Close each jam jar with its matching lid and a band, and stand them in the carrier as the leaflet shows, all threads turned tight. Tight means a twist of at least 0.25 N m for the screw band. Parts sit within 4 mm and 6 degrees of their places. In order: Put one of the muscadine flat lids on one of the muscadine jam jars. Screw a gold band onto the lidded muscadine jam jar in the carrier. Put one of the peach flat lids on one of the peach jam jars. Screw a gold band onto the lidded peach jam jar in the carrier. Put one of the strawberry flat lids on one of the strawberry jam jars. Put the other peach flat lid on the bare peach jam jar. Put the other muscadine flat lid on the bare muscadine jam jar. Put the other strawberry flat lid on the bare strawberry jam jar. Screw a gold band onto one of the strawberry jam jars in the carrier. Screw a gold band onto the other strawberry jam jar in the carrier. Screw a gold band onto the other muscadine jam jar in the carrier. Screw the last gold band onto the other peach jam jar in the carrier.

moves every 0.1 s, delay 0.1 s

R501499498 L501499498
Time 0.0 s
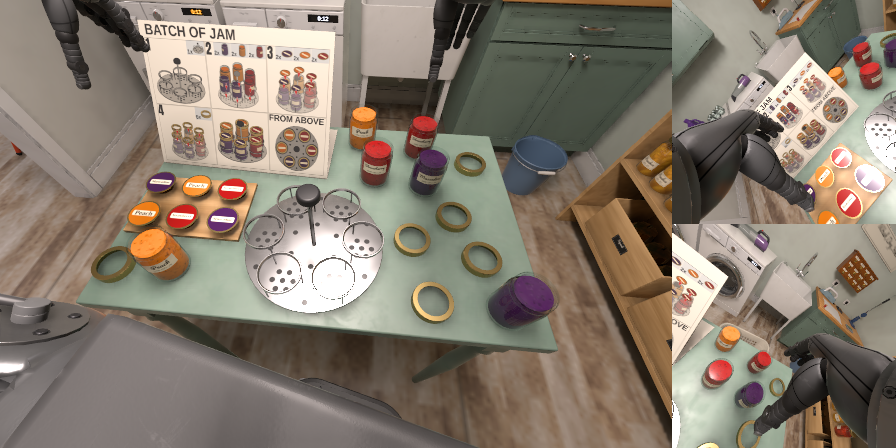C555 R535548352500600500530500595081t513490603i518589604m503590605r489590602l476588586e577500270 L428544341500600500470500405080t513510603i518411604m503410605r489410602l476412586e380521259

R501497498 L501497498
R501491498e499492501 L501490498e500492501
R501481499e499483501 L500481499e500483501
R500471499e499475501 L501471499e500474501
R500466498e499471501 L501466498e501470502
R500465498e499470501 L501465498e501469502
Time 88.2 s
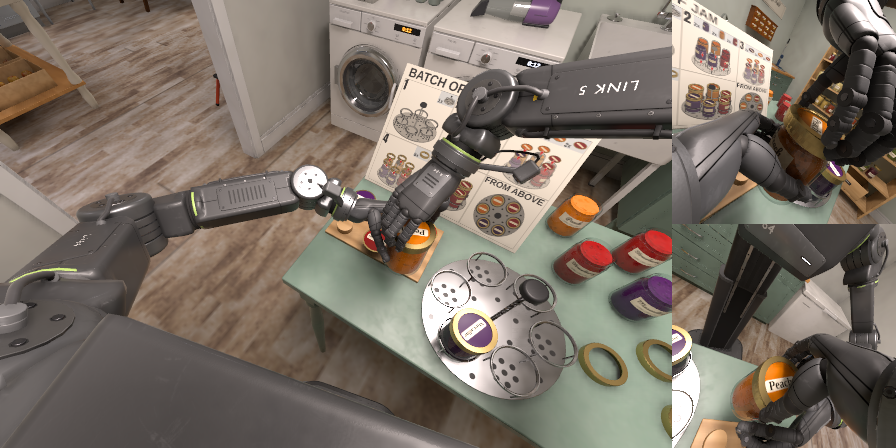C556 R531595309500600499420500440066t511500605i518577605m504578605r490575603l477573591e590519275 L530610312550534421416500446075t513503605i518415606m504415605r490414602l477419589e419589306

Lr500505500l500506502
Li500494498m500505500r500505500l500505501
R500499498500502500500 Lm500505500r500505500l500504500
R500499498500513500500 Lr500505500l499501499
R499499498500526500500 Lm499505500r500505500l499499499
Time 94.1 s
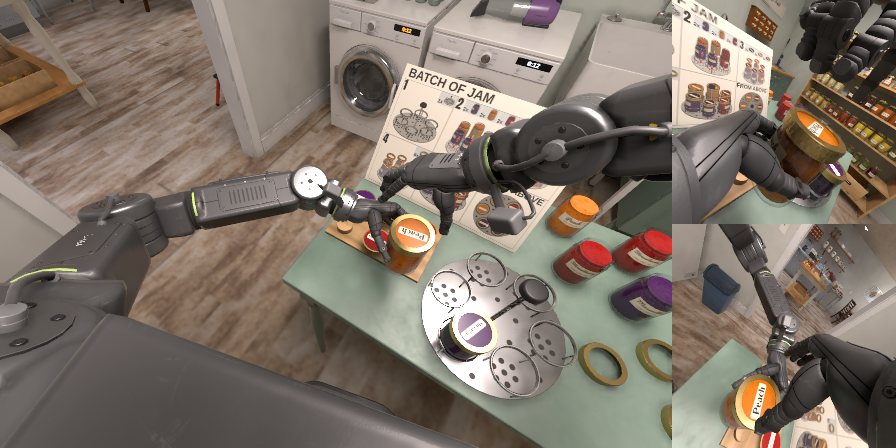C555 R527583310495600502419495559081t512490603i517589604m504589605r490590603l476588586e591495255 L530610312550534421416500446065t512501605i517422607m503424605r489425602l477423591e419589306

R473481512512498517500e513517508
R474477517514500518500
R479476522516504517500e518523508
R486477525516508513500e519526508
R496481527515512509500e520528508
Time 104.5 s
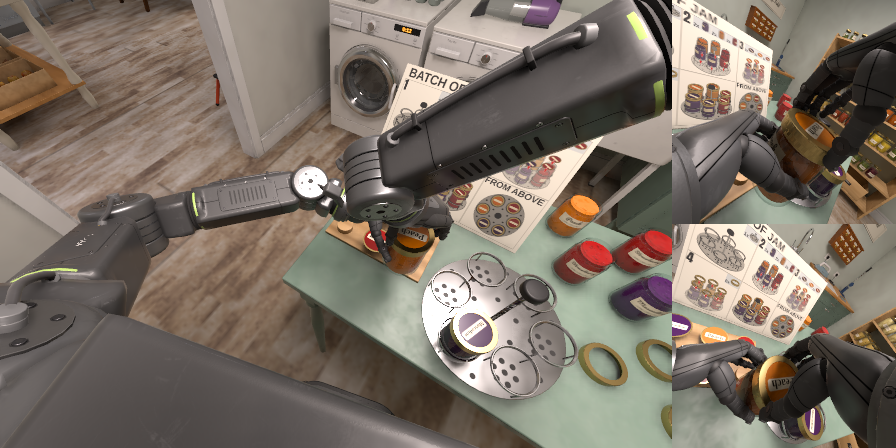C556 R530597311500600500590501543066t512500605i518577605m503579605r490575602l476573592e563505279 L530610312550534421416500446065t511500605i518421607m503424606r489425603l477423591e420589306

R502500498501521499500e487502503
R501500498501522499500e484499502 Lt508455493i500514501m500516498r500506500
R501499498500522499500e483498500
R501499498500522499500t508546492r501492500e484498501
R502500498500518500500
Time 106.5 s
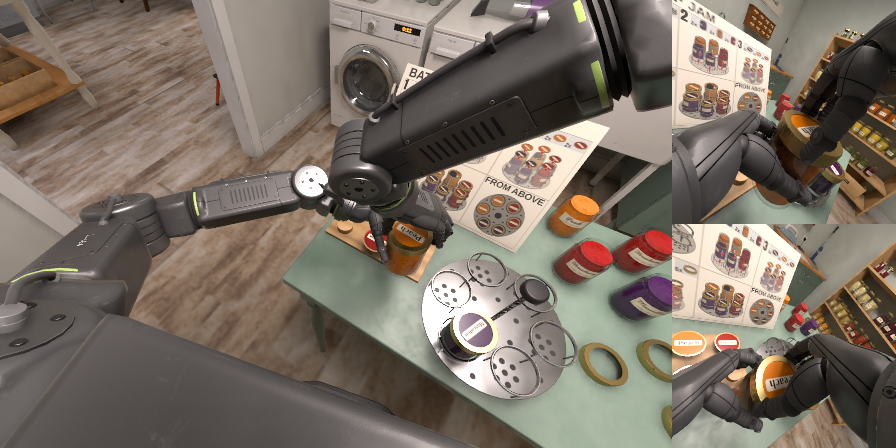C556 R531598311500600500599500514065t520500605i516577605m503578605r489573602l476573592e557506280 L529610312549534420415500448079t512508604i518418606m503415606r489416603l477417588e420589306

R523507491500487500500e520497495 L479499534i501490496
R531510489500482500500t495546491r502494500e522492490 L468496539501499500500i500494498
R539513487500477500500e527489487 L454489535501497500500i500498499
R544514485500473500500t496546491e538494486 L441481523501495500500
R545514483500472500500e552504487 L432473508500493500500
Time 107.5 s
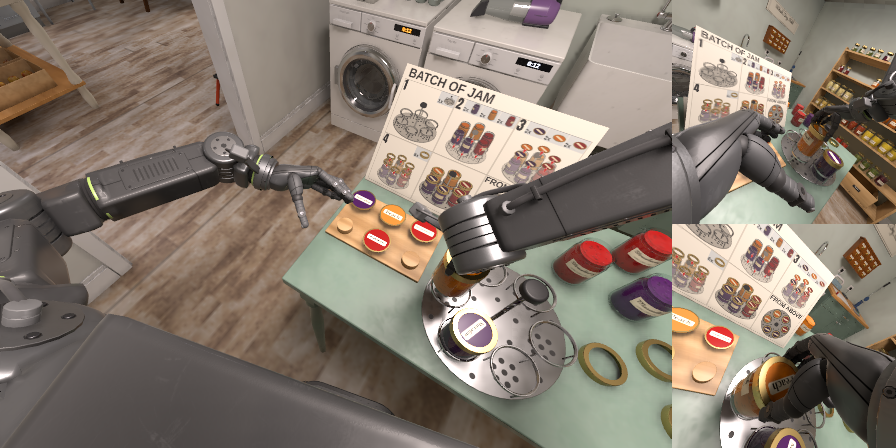C555 R555607304499600501579500562065t512500605i517577605m503579605r489575602l476573592e583507273 L493598323559535427422501438080t513511603i518415605m503411606r489410603l477415587e395576295

R510502495 L464482487
L475487490500498499500
hold
hold
L498498498
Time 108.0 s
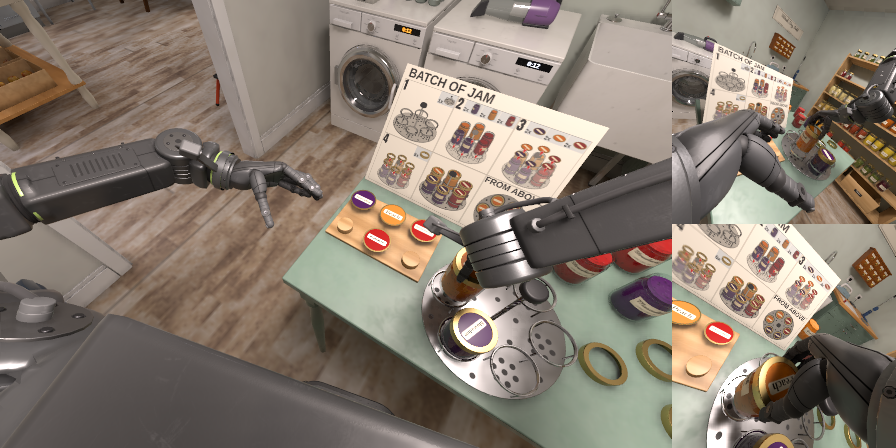C555 R558608303500600500574500567065t512500605i517577605m503579605r489575602l476573592e589509270 L482592320562535430425501434080t513511603i518415605m503411606r489410603l477415587e385564285

hold
L500499498
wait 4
R501497498
hold
R502497498
hold
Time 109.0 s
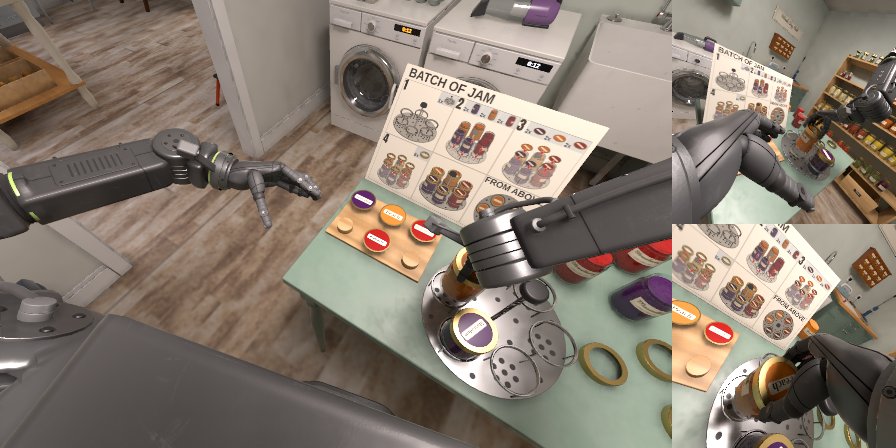C555 R559608303500600500574500567065t512500605i517577605m503579605r489575602l476573592e589509270 L481592320562534429425501434080t513511603i518415605m503411606r489410603l477415587e384563285

R501498499
hold
hold
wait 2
R499500500
R498503502499500500500
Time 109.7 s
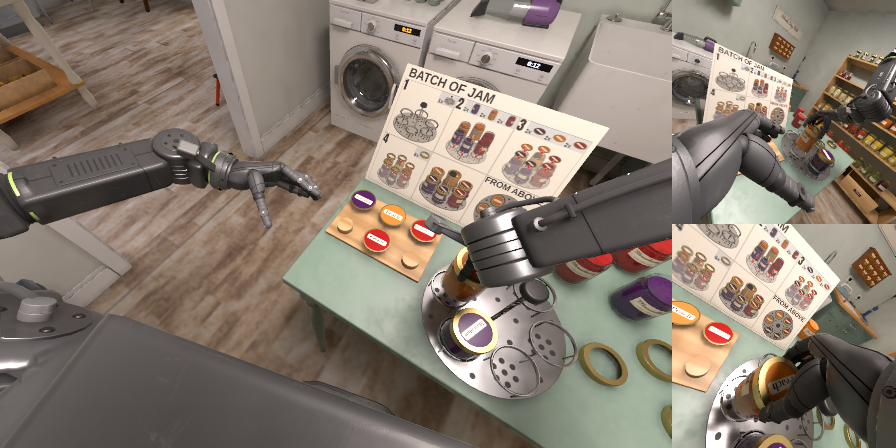C555 R559608303500600500574500567065t512500605i517577605m503579605r489575602l476573592e589508270 L481592320562534429425501434080t513511603i518415605m503411606r489410603l477415587e385564285

R498507503
R498510503498500500500
R499511502
R499510501498500500500
R500508500
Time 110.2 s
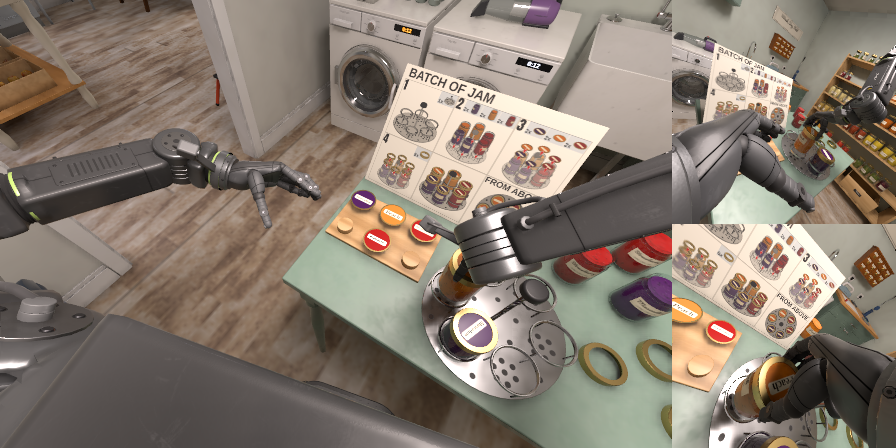C555 R558611304500600499574501567065t512500605i517577605m503579606r489575602l476573592e588511272 L481592320562534429425501434080t513511603i518415605m503411606r489410603l477415587e385564285

R500506499499500500500
hold
Rt499546491i499474498m502486498
hold
hold
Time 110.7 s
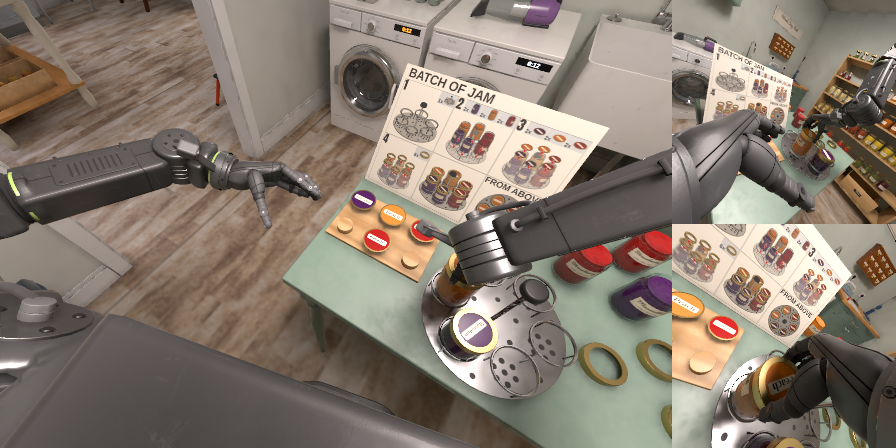C555 R558614304500600497574502567065t512500605i517577605m504579605r489575602l476573592e588513274 L481592320562534429425501434080t513511603i518415605m503411606r489410603l477415587e384563285

R500506498
R501513498
R501519498t503545492r502492499
R501519498e495515511
R500516498
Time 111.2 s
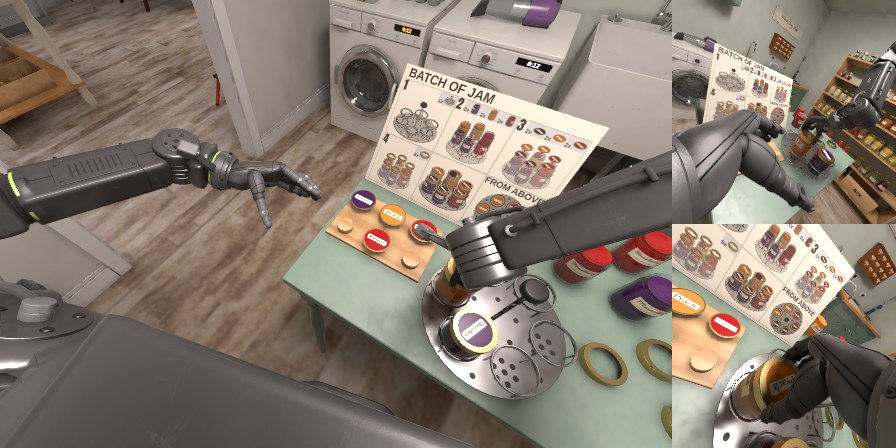C555 R558617304500600497574502567066t510500605i517577605m505579605r490576602l476573592e588516276 L481592320562534429425501434080t513511603i518415605m503411606r489410603l477415587e385564285

R500512498
R500507498t503546491m500485498
hold
hold
Rt504546492
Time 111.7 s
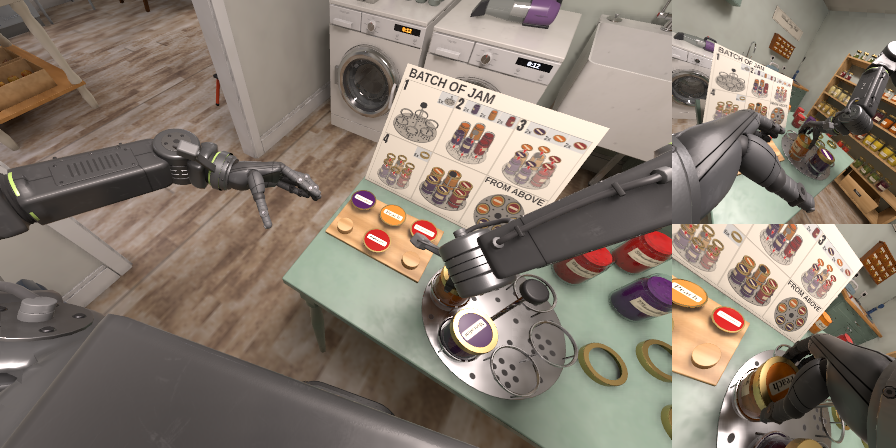C555 R558622304500600497574502567066t511500605i517577605m504579605r490576602l476573592e586520279 L481592320562534429425501434080t513511603i518415605m503411606r489410603l477415587e385564285

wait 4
R501501499
hold
Rt504546491r501492500
hold
hold
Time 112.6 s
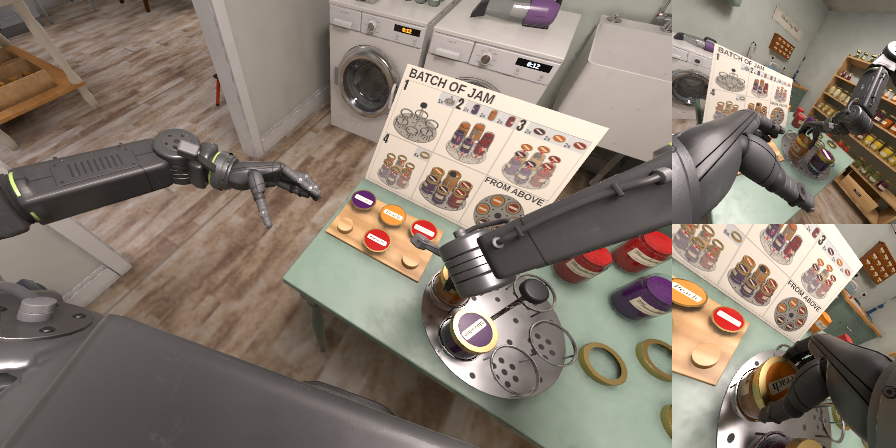C555 R558622304500600498574502567066t512500605i517577605m504579605r490575602l476573592e587520279 L482592320562534429425501434080t513511603i518415605m503411606r489410603l477415587e385564285

Rt501524499i499487500m500493500r500496500
Rt499500500i500499500m500500501r500501500
Rt499499500i500501500m500501500l500501500
Rt499499500i500502500m500502500r501502500l500502499
Rt499499500i500502500m500502499r501503500l500503499
Rt499499500i500503500m500503500r500503500l500503499
Rt500494499i500507500m500509500r500512500l500509496
R501498498t501494499r499511500l500512495
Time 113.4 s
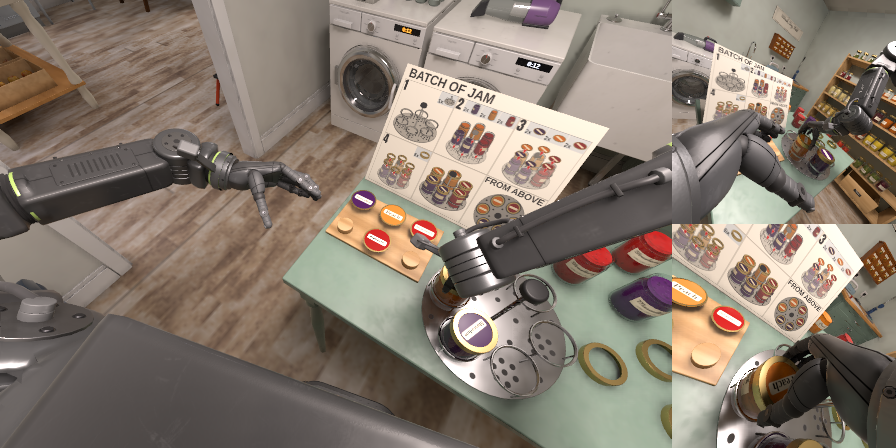C555 R558623304500600497574502567073t512496604i517580605m504581605r491578602l477574592e586520279 L482592320562534429425501434080t513511603i518415605m503411606r489410603l477415587e385564285

R501490499i500506499l500511495
R499481500500499500500i500503499r499503500
R492474506500493500500t500499500l499504498
R484473514501486500500r500501500e501484490
R472484525501476501500e502500498
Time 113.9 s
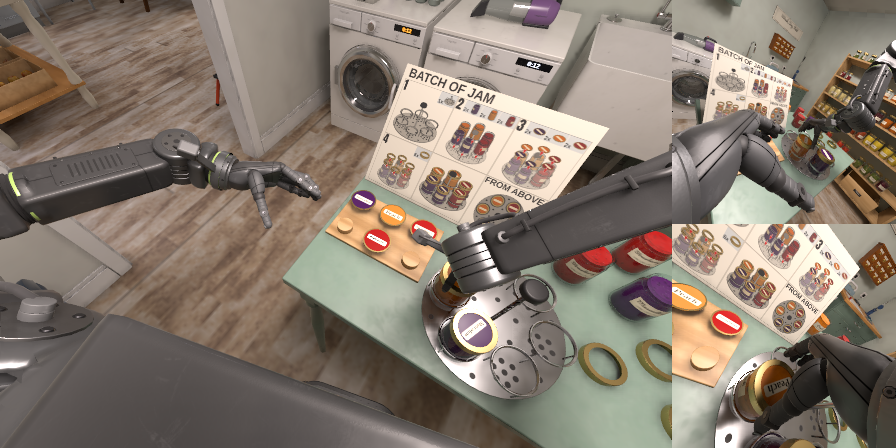C555 R557619305500600497573502568081t513490603i517588605m504590605r489590602l477587587e587517277 L481592320562534429425501434080t513511603i518415605m503411606r489410603l477415587e385564285

R463499535501467501500e506522507
R457514541501462501500e510542514
R455523543501459501500e512555516
R456528542501460501500e511560515
R458529540502461501500e501553515
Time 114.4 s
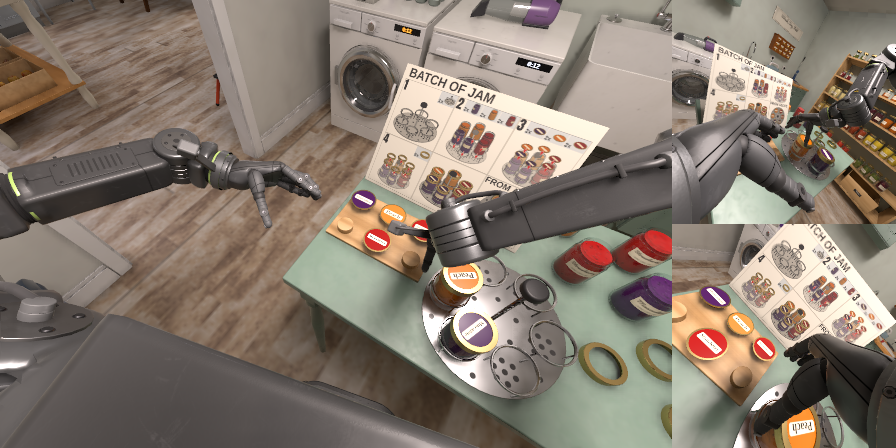C555 R542619319500600497536503593081t512489603i517588605m504590605r490590602l476587586e589528280 L482591320562534429425501434080t513511603i518415605m503411606r489410603l477415587e385564285

R462527536502465501500e496543513
R467524531502470501500e493537511
R473519524502476501500e494530508
R481514518502482501500e494521506
R488509511502488501500
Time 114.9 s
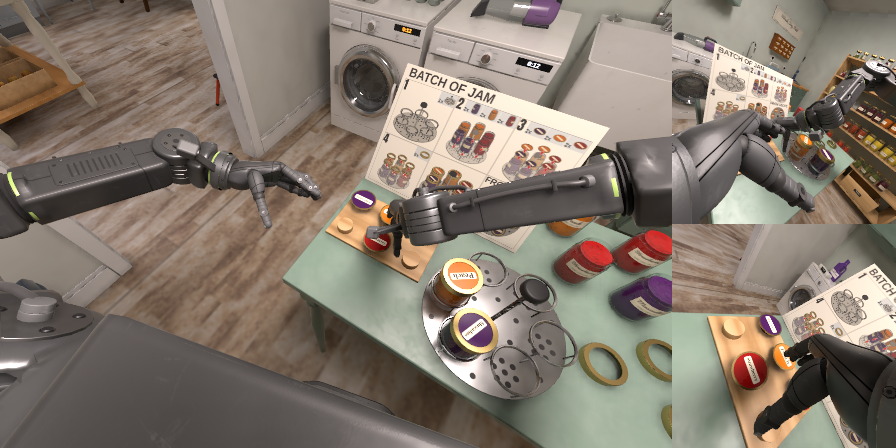C555 R530628331501600498498502600081t512489603i517588605m504590605r490590602l476587586e587540284 L482591320562534429425501434080t513511603i518415605m503411606r489410603l477415587e385563285

hold
hold
hold
hold
hold
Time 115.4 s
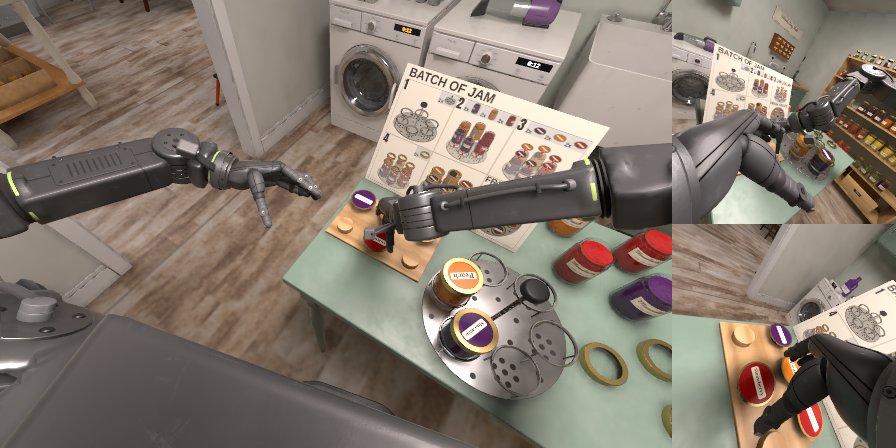C555 R526630334500600499487501599081t512489603i517588605m504590605r490590602l476587586e586543285 L482591320562534429425501434080t513511603i518415605m503411606r489410603l477415587e385563285

hold
Ri501502500r500493501l501499500
Ri502502500r500468497l502483506
Rm501500500r501447476l505457499
Rr502452460l506447476
Ri501500500r502474458l504463460
Rr500494474
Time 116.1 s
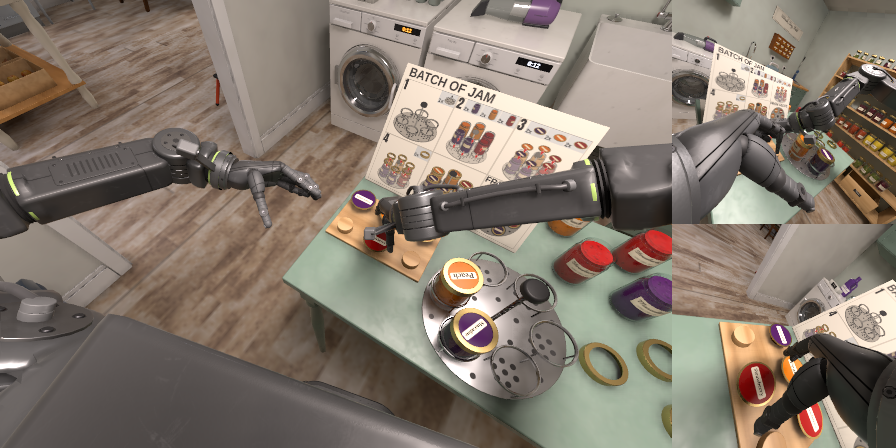C555 R526630334500600499487501599081t512489603i519588605m505590605r491539582l481546586e586543285 L482591320562534429425501434080t513511603i518415605m503411606r489410603l477415587e385563285

Rr500500490l500499485
Rr500501497l500500495
R499503499t500501501i500501500m500499500l501500498
R497508499r500500499
R495515500r500500499
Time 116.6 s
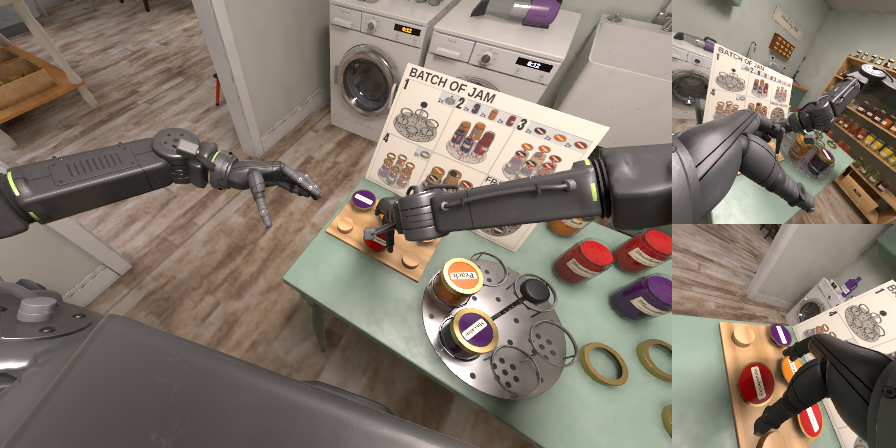C555 R526630334500600500487501599081t512489603i520588605m505589605r491534556l482532551e586543285 L482591320562534429425501434080t513511603i518415605m503411606r489410603l477415587e385563285

R494521500l500500499e497527502 Le501501501
R495524500e499531501
R496524500
R498521499501500501500i500499500
R499516499
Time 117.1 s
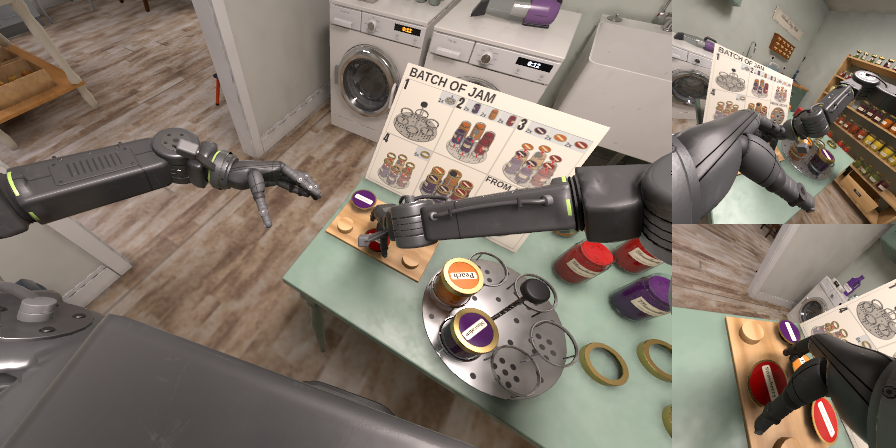C555 R524637334501600499487501599081t513491603i520588605m505589605r491534555l482532550e585551286 L482591320562534429425501434080t513511603i518415605m503411606r489410603l477415587e385563285

R500511499
R500507498
hold
hold
hold
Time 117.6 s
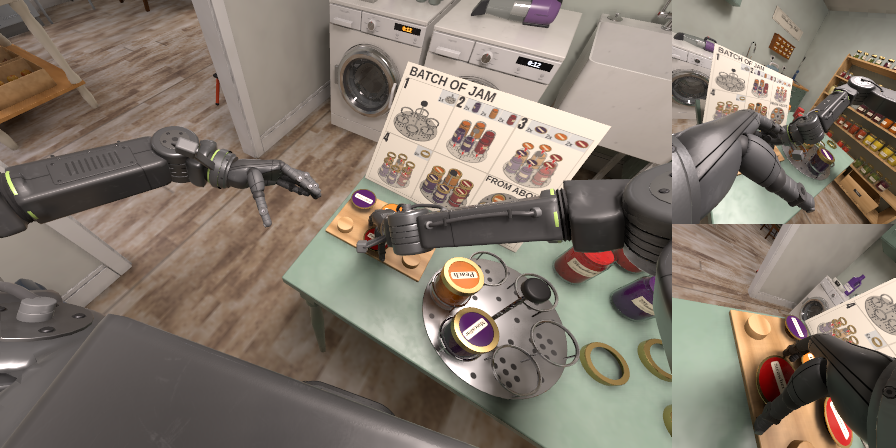C555 R524641335500600500487500599081t513491603i520587605m505589605r491534555l482532550e585555286 L482591320562534429425501434080t513511603i518415605m503411606r489410603l477415587e385563285

hold
Rt500506501i500492501m500495500
Rt500512501m500489500
Rm500488500
Ri500495500m501495500
Ri500496500m501496500
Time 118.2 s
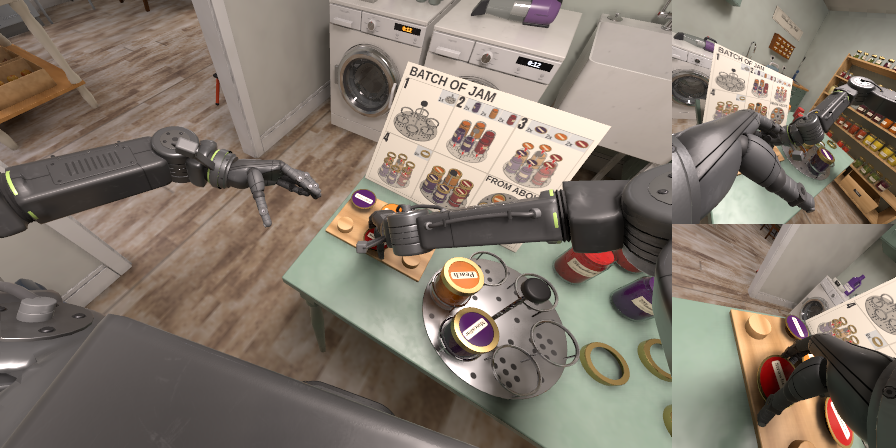C555 R524641335500600500487500599068t513500605i520580606m505580605r491534555l482532550e585555286 L482591320562534429425501434080t513511603i518415605m503411606r489410603l477415587e385563285

Rt500495499r500500499
Rt500499500i500496500m500495500r500500498l500500498
Rt500501501r500500497
R501497499t500503500l501500498
R501494499t500499499i500501500m500502500r500500502l500500501
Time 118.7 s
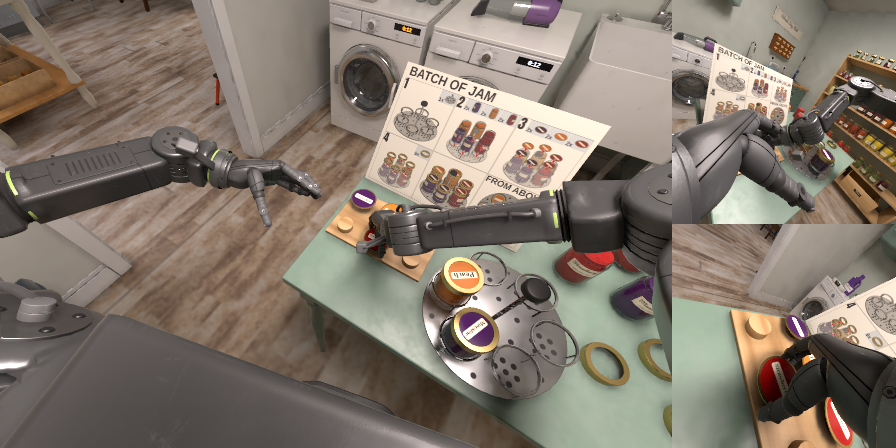C555 R524641335500600500487500599061t513501605i520575605m506573605r492534553l482532548e585555286 L482591320562534429425501434080t513511603i518415605m503411606r489410603l477415587e385563285

R503486499t500501500i500498500m500498500r500500502
R506476498r500501500l500501500
R519467497t500503501i500498500m500499500l501501498e517471492 Le501501500
R538463494t500503500i500498500m500498500r500500498e529465483
R557464492r500500498l500500498
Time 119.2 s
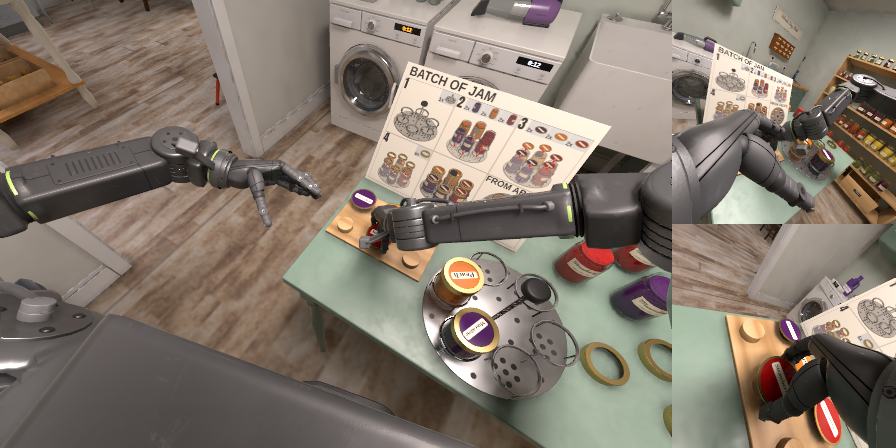C556 R525636334500600500487500599060t513501605i520574605m505572605r492534554l482533548e587551285 L482591320562534429425501434080t513511603i518415605m503411606r489410603l477415587e385563284

R571470490i500497500r500500498e553476460
R579475489t500502500m500498500e558484450
R583480488t500501500e557494444
R584483488e553501439
R585485488r500500501l501500501e546502438 Le501498502
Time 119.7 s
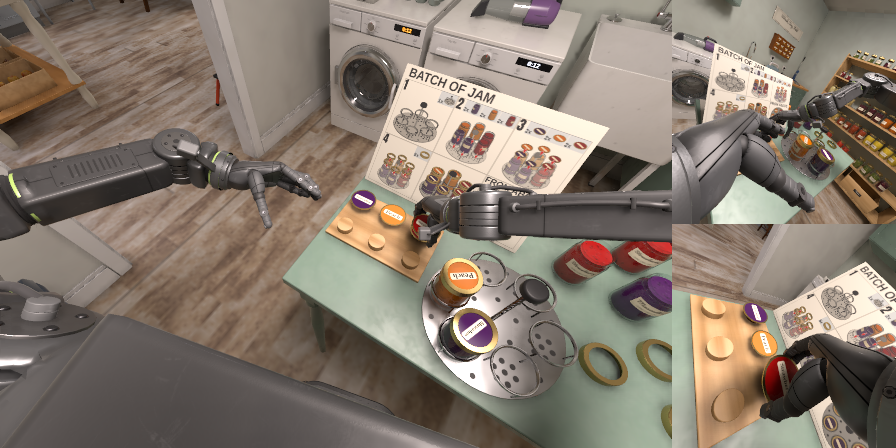C555 R550626332500600500487500599055t513503605i520572605m505570605r492534551l482533547e606543270 L482592320562534429425501434080t513511603i518415605m503411606r489410603l477415587e385564284

R585486488e539504439
R585486488t500500499r500500502e532503441
R585486488l500500501e526504444
R585486488l500500501e521505447
R585486488t500502500i500498500m500498500r500500501e516507453
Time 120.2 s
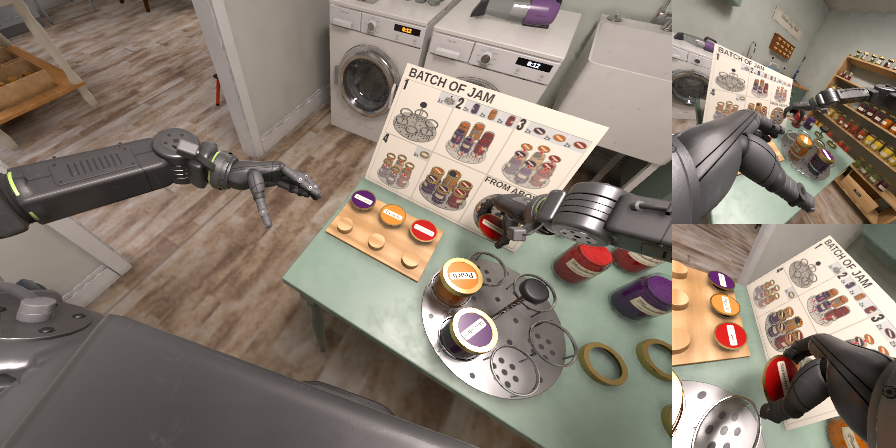C555 R582620328499600500487500599056t513503604i520572605m505570605r492534553l482533548e622544247 L481591320562534429425501434080t513511603i518415605m503411606r489410603l477415587e384563285

R585486488i500497500l500500501e512506459
R584486488e508505467
R582486488e505502476
R575487489e504505483
R566488491e502505491
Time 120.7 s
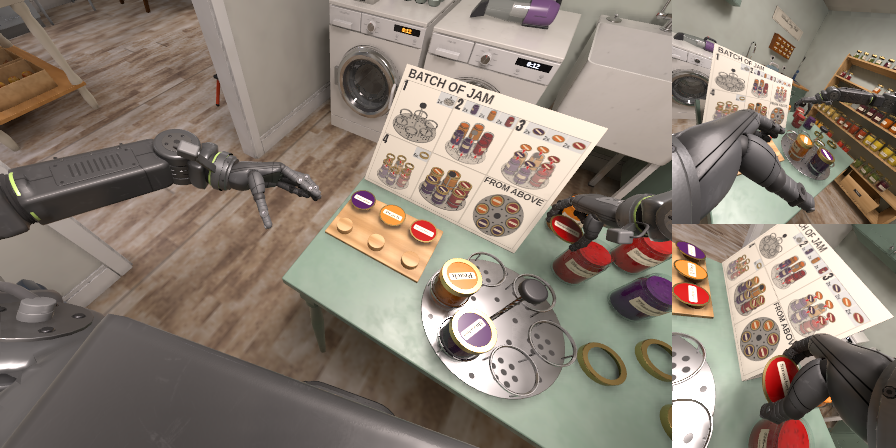C555 R614616324499600500488500599054t513503604i520570605m505568606r492534554l482533549e627546231 L481592320562534429425501434080t513511603i518415605m503411606r489410603l477415587e384564285

R554491492e501505496
R542493494
R528494495
R516496497
hold
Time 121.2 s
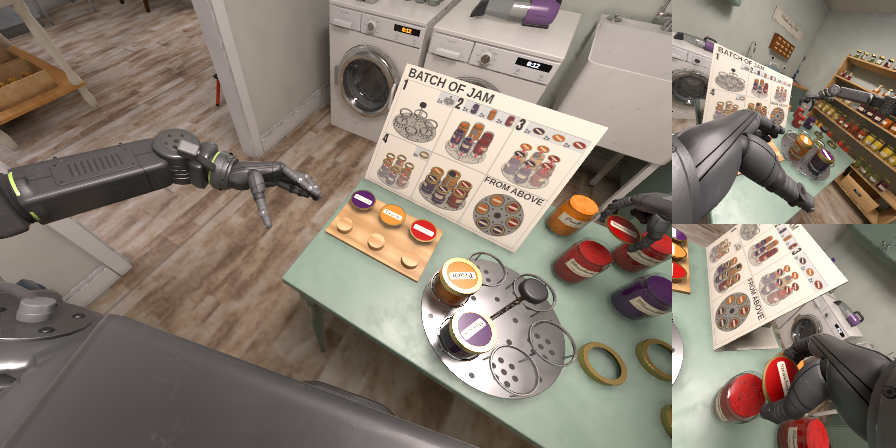C555 R635612321499600500487500599054t513503604i520570605m505568606r492534554l482533549e627548228 L481592320562534429425501434080t513511603i518415605m503411606r489410603l477415587e384563285

hold
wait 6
R498499499
hold
hold
hold
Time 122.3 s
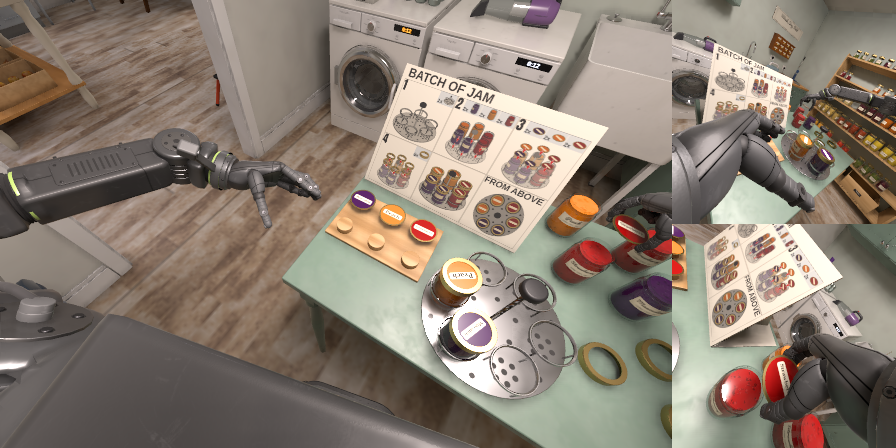C555 R636612321500600500487500599054t513503604i520570605m505568606r492534554l482533549e627548228 L481591320562534429425501434080t513511603i518415605m503411606r489410603l477415587e384563285

hold
R496503497
R492508495
R487515492
R486519491
R486520491
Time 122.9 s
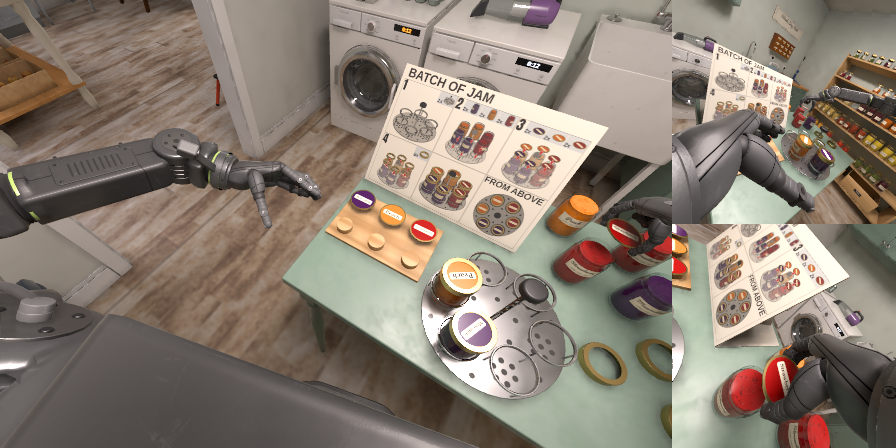C555 R634614320500600500487500599054t513503604i520570605m505568606r492534554l482533549e627548227 L481591320562534429425501434080t513511603i518415605m503411606r489410603l477415587e384563285

R488519493
R492516495
R494513496
hold
hold
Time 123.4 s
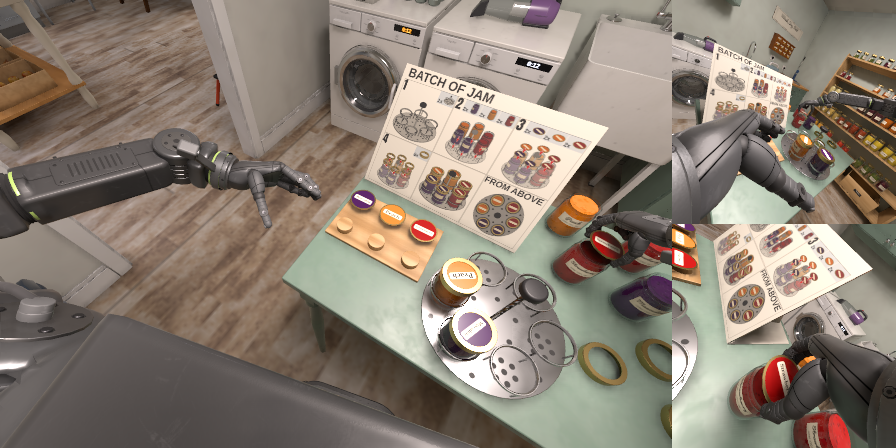C555 R631621318500600500487500599054t513503604i520570605m505568606r492534554l482533549e627550226 L481591320562534429425501434080t513511603i518415605m503411606r489410603l477415587e384563285

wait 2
Rt500501500i500499500
R500500499
Rt500499500i500501500m500501500
Rt500499500i500502500m500502500
Rt500498500i500503500m500503500
Rt500497500i500503500m500503500
Rt500494500i500506500m500509500
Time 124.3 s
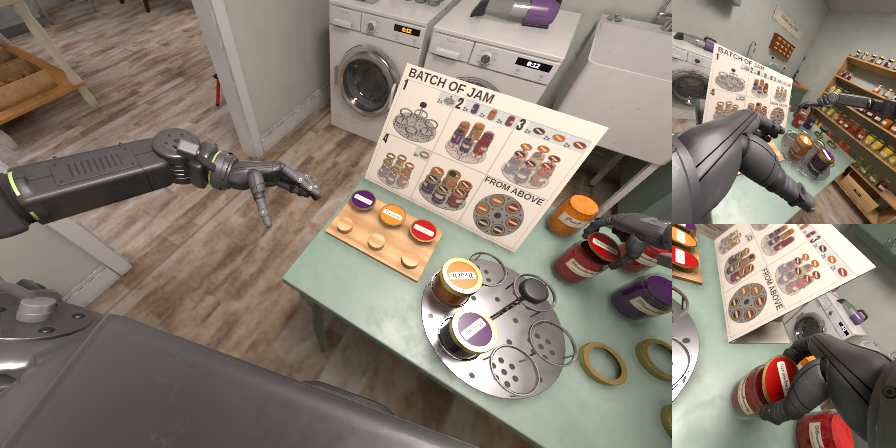C555 R631622318500600500487500599056t512502604i520572605m505569605r492534554l482533549e627550226 L481591320562534429425501434080t513511603i518415605m503411606r489410603l477415587e384563285

Rt500490500i500511500m500518499r500500501l500500501
Ri500511500m500521499
Rt500497500m500512499
Rm500502500r500500501
Rm500496500
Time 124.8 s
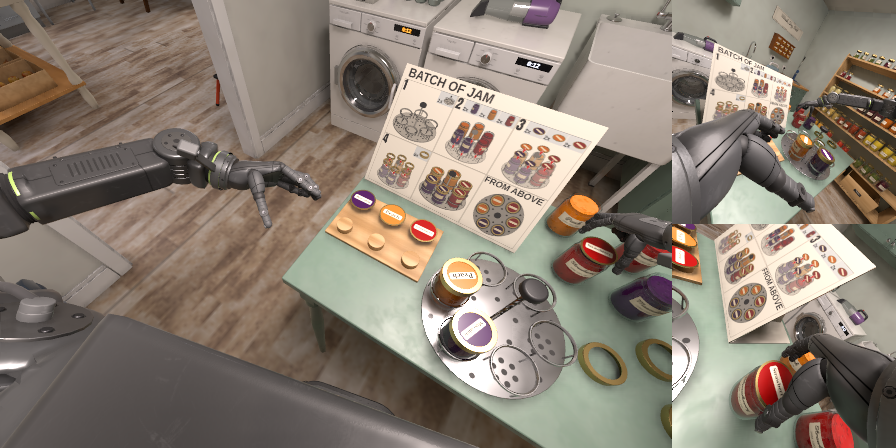C555 R631622318500600500487500599081t512492604i520585605m506590605r492534555l482533550e627550226 L481592320562534429425501434080t513511603i518415605m503411606r489410603l477415587e384563285

hold
R499500499
R499501500
hold
hold
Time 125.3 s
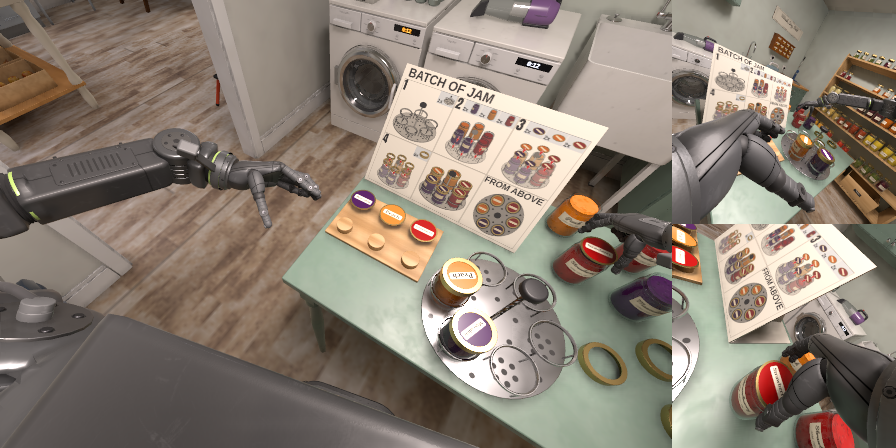C555 R630622318500600500487500599080t512493604i520586605m505586605r492534555l482533550e627550227 L481591320562534429425501434080t513511603i518415605m503411606r489410603l477415587e384563285

hold
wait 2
R497490499500500499500t500498500i500502500m500502501
R492481501500501499500
R478475506500504499500e499487502
R461477513500507500500
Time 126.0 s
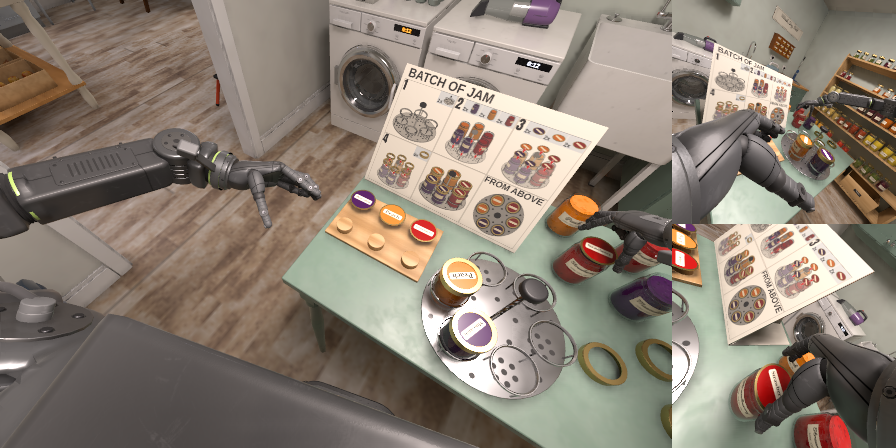C555 R629620318500600500488500599081t512491604i520587605m506588606r492534555l482533550e627550226 L481591320562534429425501434080t513511603i518415605m503411606r489410603l477415587e384563285

R442486519500511500500
R429496524500513500500
R422505526500514500500
R419510528501515500500
R419513528501515500500e481506559
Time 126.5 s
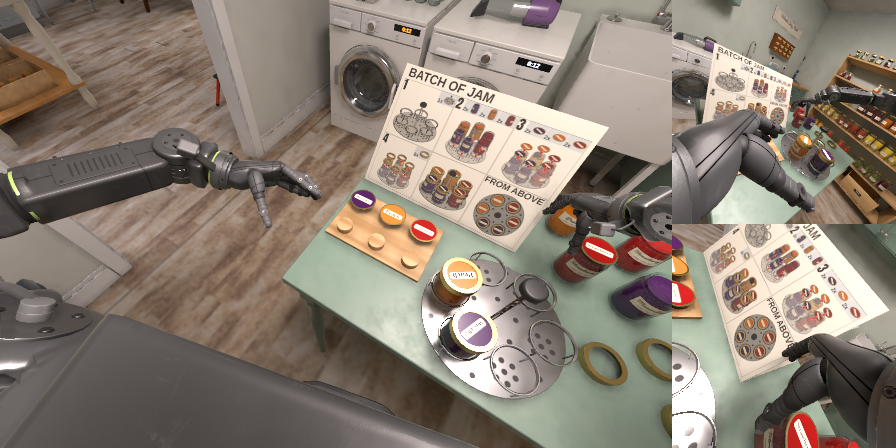C555 R607616326501600499502501600081t512491604i520586605m506588606r492534555l482533550e626545234 L481591320562534429424501434080t513511603i518415605m503411606r489410603l477415587e384563285

R418514528502516500500e476509562
R418515528502515501500e469511566
R418516527502515501500e462514568
R418516527501515501500
R419515527501515500500
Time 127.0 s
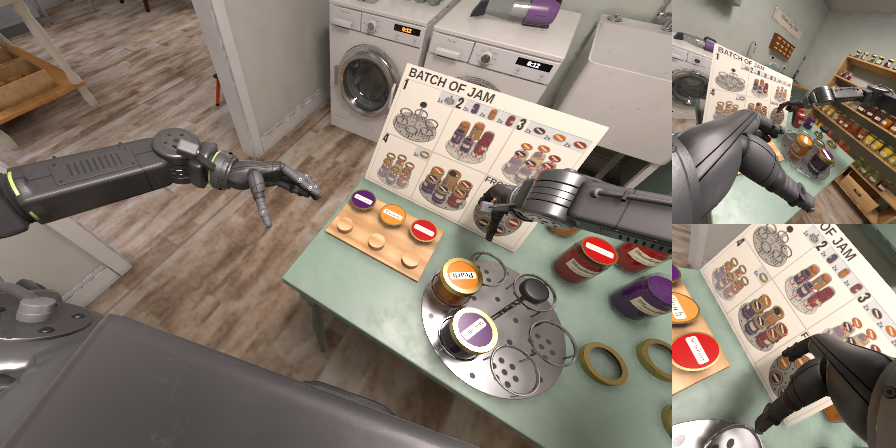C555 R576622337501600499522500598081t512491604i520586605m506588606r492534555l482533550e617548257 L481591320562534429425501434080t513511603i518415605m503411606r489410603l477415587e384563285

R421515526501515500500
R424514525501514500500e438520554
R432513521501513500500e441518544
R442511518501511500500e444516536
R454508514501509500500e454513526
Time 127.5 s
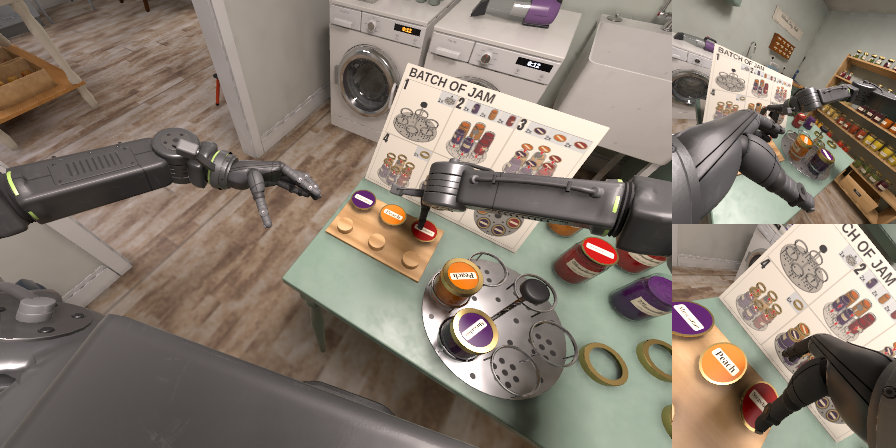C555 R546629347501600499541500591081t512491604i520586605m506588606r492534555l482533550e592557282 L481591320562534429425501434080t513511603i518415605m503411606r489410603l477415587e385563284

R466506510501506500500
R479503506
hold
hold
hold
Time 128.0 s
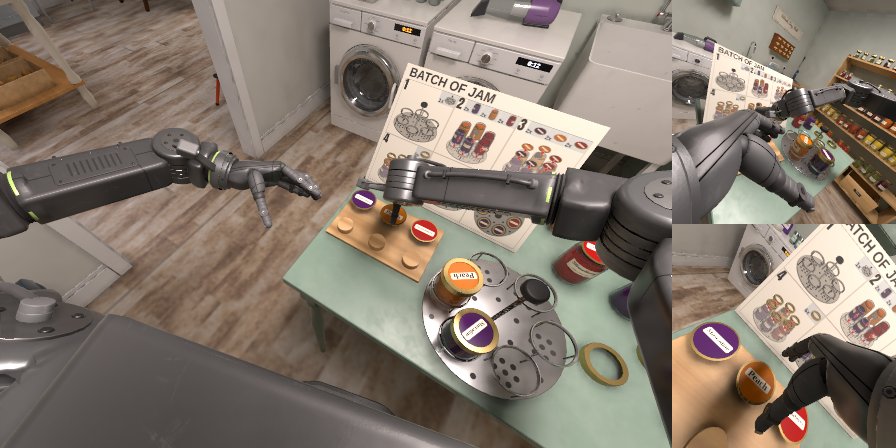C555 R537630350501600500546500589081t512491604i520586605m506588606r492534555l482533550e583559286 L482591319562534429425501434080t513511603i518415605m503411606r489410603l477415587e385563285

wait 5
R502500498
hold
hold
hold
R501499499
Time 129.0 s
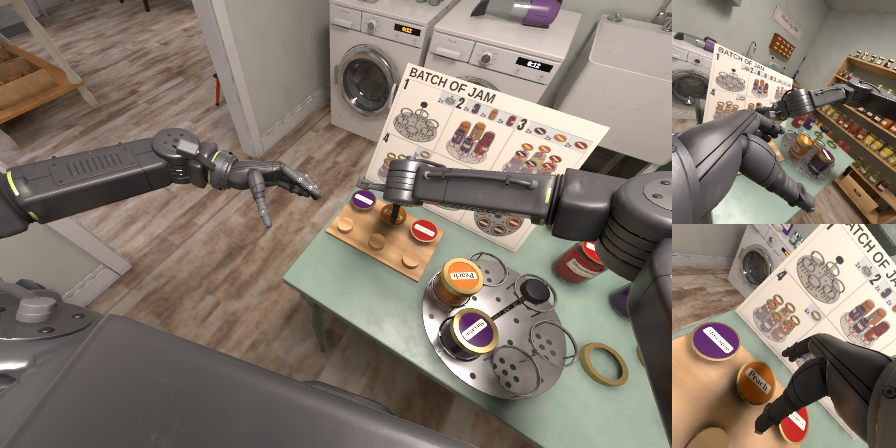C555 R537630350501600500546499589081t512491604i520586605m506588606r492534555l482533550e583559286 L482591320562534429425501434080t513511603i518415605m503411606r489410603l477415587e385563285

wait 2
R499504501i500502499
R498510503500501501500
R496518505
R496523505
R497524504
R498522502
